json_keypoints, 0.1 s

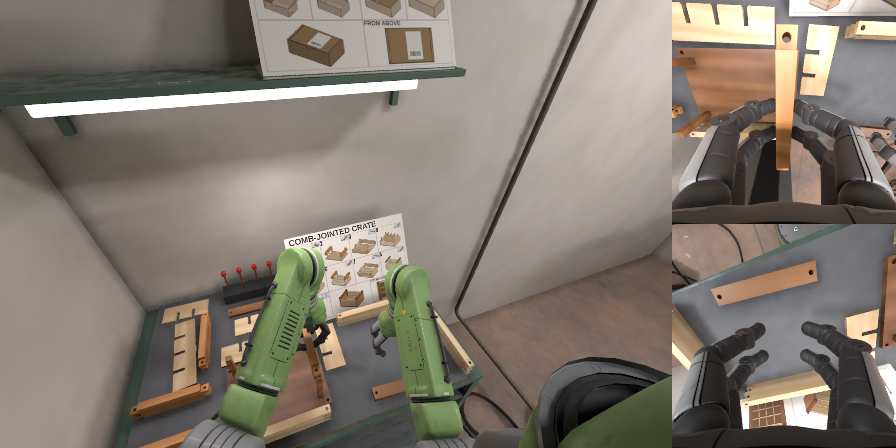R 431 -291 122, 0 0 -100, 28 96 0, 39, tips 18 -28 147, 18 28 147, -18 28 147, -18 -28 147. L 487 -75 183, 0 1 -100, 2 -100 -1, 12, tips 18 14 145, 18 -14 146, -18 -14 146, -18 14 146. Base. Head -18 37. Camera 116 -29 821, 76 -25 -60, -31 -95 0
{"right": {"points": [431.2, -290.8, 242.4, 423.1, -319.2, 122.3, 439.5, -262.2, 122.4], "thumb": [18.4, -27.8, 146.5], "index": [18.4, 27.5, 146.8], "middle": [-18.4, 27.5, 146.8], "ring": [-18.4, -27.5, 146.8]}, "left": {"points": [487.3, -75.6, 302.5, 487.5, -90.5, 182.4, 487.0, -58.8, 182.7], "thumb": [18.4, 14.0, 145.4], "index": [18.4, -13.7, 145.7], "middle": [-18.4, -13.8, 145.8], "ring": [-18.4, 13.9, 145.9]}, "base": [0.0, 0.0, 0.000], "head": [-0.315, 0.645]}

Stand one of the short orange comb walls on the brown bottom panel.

{"right": {"points": [431.2, -291.1, 242.3, 423.1, -319.7, 122.2, 439.6, -262.2, 122.3], "thumb": [18.4, -27.8, 146.6], "index": [18.4, 27.8, 146.9], "middle": [-18.4, 27.8, 146.9], "ring": [-18.4, -27.8, 146.9]}, "left": {"points": [475.0, -107.7, 273.8, 475.1, -117.7, 153.8, 474.8, -97.2, 153.8], "thumb": [18.4, -6.0, 135.0], "index": [18.4, 15.7, 129.3], "middle": [-18.4, 16.5, 129.3], "ring": [-18.4, -16.4, 129.4]}, "base": [0.1, 0.0, 0.000]}
